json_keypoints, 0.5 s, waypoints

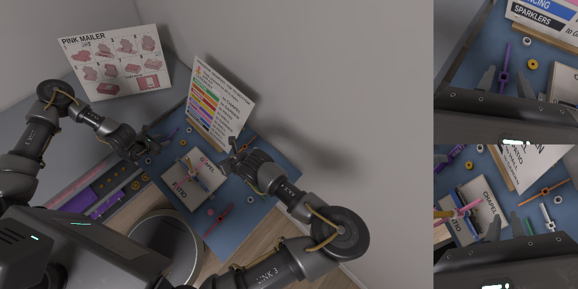R 525 -194 153, 26 33 -91, 79 -61 0, 22. L 533 136 47, 69 -16 -71, -23 -97 0, 44. Base. Camera 263 -248 961, 36 14 -92, 40 -91 2
{"right": {"points": [493.9, -234.2, 262.0, 508.1, -181.3, 153.2, 541.2, -206.6, 153.2]}, "left": {"points": [450.5, 154.3, 132.1, 525.8, 104.5, 46.8, 540.2, 166.7, 47.1]}, "base": [0.0, 0.0, 0.000]}

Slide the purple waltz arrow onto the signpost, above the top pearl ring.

{"right": {"points": [494.2, -234.0, 262.2, 508.4, -181.2, 153.4, 541.5, -206.5, 153.4]}, "left": {"points": [451.6, 154.6, 102.2, 526.7, 104.6, 16.9, 541.1, 166.7, 17.0]}, "base": [0.0, 0.0, 0.001]}
